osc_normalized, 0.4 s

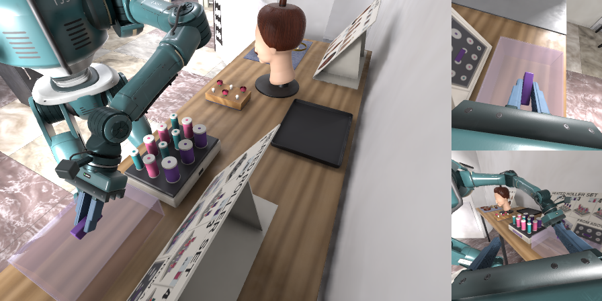R 361 -214 216, 19 98 -9, 96 -17 21, 110. L 555 -85 100, 33 -58 -74, -87 -49 0, 18. Base. Camera 897 32 550, -57 38 -73, 55 83 0

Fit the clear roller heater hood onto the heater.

[0.000, 0.000, 0.000, 0.000, 0.000, 0.000, -1.00, -0.007, 0.016, 0.348, 0.000, 0.000, 0.000, 0.85, 0.000, 0.000, 0.000]
